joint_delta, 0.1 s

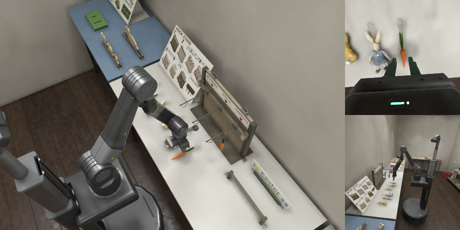R joints -9 47 106 -2 23 13, 483 1 88, 7 0 -100, -3 -100 0, 33. Torso joints 505. Base. Camera 141 -625 1456, 24 51 -83, 87 -49 -4

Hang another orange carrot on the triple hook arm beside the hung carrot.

R501512487504515495500 B500500500
